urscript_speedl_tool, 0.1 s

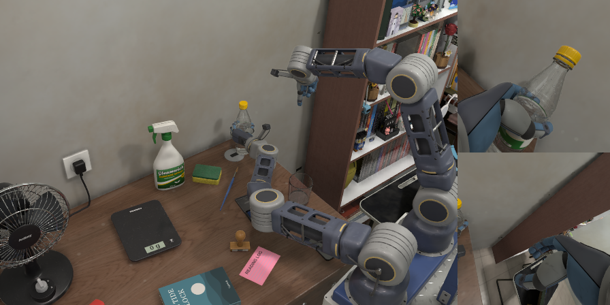R 257 933 1402, -1 100 0, 44 0 90, 44, tips 12 11 104, 20 68 105, 5 68 105, -8 34 55. L 75 1157 1555, 15 12 98, 99 -2 -15, 35, tips 14 -10 104, 18 -59 105, 4 -57 105, -10 -61 102. Camera 1263, 1 64 77, 100 -2 0

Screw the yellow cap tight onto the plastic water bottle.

speedl(in_tool([0.000, 0.000, 0.000, 0.00, 0.00, 0.00]), a=5) # right
rq_move(117) # right
set_thumb([0.000, 0.000, 0.000]) # right
set_index([0.000, 0.000, 0.000]) # right
set_middle([0.000, 0.000, 0.000]) # right
set_ring([0.000, 0.000, 0.000]) # right
speedl(in_tool([0.000, 0.000, 0.000, 0.00, 0.00, 0.00]), a=5) # left
rq_move(191) # left
set_thumb([-0.009, -0.001, -0.001]) # left
set_index([0.000, 0.000, 0.000]) # left
set_middle([0.000, 0.000, 0.000]) # left
set_ring([0.000, 0.000, 0.000]) # left
